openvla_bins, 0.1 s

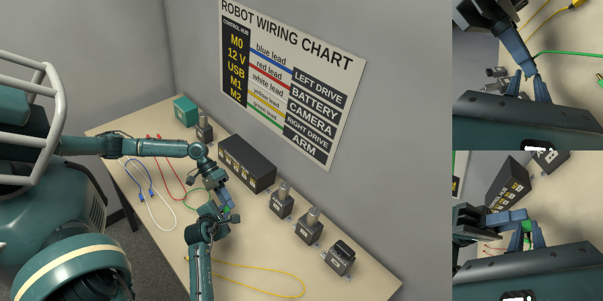R -6 197 1019, 33 -13 94, 50 86 -5, 17. L 9 182 1032, 49 87 -7, -35 27 90, 26. Base. Camera 954, 0 -72 -70

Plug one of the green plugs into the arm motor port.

128 128 128 128 128 128 0 126 122 128 128 128 128 60 128 128 128
